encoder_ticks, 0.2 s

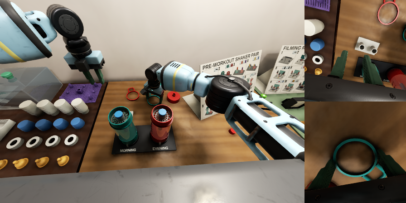R joints 103 4 -95 52 85 -79 81, 604 -39 14, 0 0 -100, 53 85 0, 86. L joints 129 39 -97 91 102 -93 -129, 539 217 231, 0 0 -100, -1 -100 0, 33. Torso joints 433. Base. Camera 176 -4 518, 63 -4 -77, -6 -100 0
3222,2094,964,2640,3018,1150,2968,86,3515,2491,949,3080,3205,990,576,33,433,0,0,2048

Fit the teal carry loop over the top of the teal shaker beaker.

3222,2095,964,2643,3018,1150,2970,80,3515,2491,949,3080,3205,990,576,33,433,0,0,2048
